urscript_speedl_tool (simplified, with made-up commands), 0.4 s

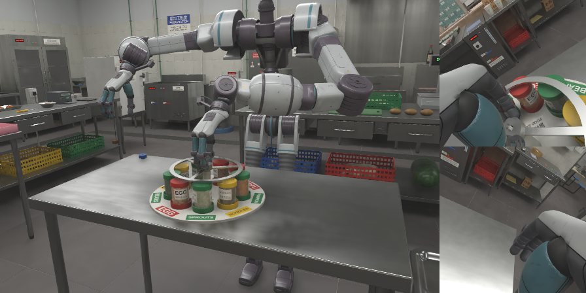R -405 200 1342, 0 100 -1, -60 -1 -80, 75, tips 21 10 153, 30 106 155, 6 105 154. L -57 324 1044, -2 100 -4, 42 4 91, 28, tips 21 -34 153, 29 -81 154, 5 -83 155. Base. Camera 445, -1 25 97, 100 3 0

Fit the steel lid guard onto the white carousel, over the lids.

right: speedl(in_tool([0.000, 0.000, 0.000, 0.00, 0.00, 0.00]), a=5)
right: rq_move(94)
right: set_thumb([0.000, 0.000, 0.000])
right: set_index([0.000, 0.000, 0.000])
right: set_middle([0.000, 0.000, 0.000])
left: speedl(in_tool([0.000, 0.003, 0.018, 0.00, 0.00, 0.00]), a=5)
left: rq_move(227)
left: set_thumb([0.000, 0.000, 0.000])
left: set_index([0.000, 0.000, 0.000])
left: set_middle([0.000, 0.000, 0.000])
set_base([0.000, 0.000, 0.000])
